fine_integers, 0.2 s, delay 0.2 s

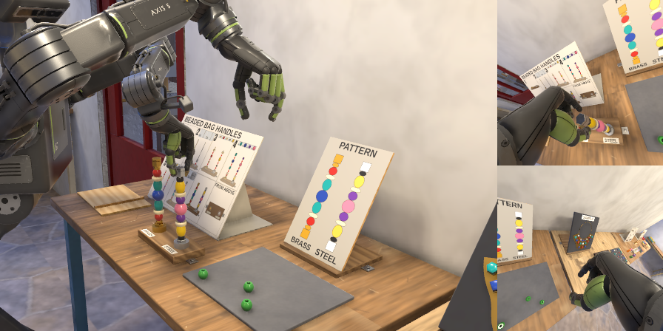R 520 -328 399, -1 0 -100, 92 -39 -1, 20, tips 15 22 125, 15 72 125, 6 43 73, -10 40 66, -21 39 59. L 382 -71 225, 1 -1 -100, -62 -79 0, 21, tips 15 -22 124, 15 -72 126, 6 -44 74, -10 -41 66, -21 -39 59. Base. Camera 365 -1178 547, 15 95 -27, 99 -16 2
52042,-32779,39887,-26112,-17347,105,2013,1505,2240,12468,1502,7197,12527,590,4309,7338,-1007,4003,6594,-2123,3896,5941,38241,-7117,22464,29664,-10216,215,2084,1543,-2200,12432,1476,-7217,12584,613,-4350,7402,-965,-4065,6564,-2094,-3943,5917,0,0,0

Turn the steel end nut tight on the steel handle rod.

51907,-32832,39943,-26122,-17349,93,2015,1524,2229,12430,1524,7189,12492,579,4333,7376,-1010,4006,6601,-2092,3897,5947,37987,-7139,22457,30888,-5708,201,2042,1533,-2216,12431,1455,-7166,12581,575,-4388,7337,-967,-4065,6572,-2146,-3944,5849,-1,-3,-4
